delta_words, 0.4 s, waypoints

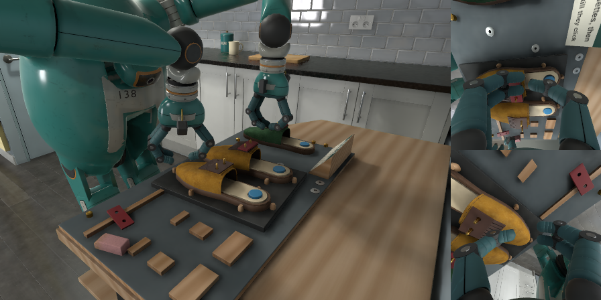R -97 285 549, -9 99 11, -98 -7 -20, 31, tips 0 -24 129, 12 23 130, -12 24 130. L 108 267 689, -1 100 0, 75 1 -66, 5, tips 0 12 129, 12 -10 130, -12 -10 130. Base. Camera 1192, 0 43 90, 100 0 0

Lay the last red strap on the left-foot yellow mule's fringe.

R left 9 up 5 near 6 ccw 2 open 1t500501500i500500500m500500500 L right 9 down 1 away 3 tipaway 0 open 16t500508500i500491500m500491500 B500500500
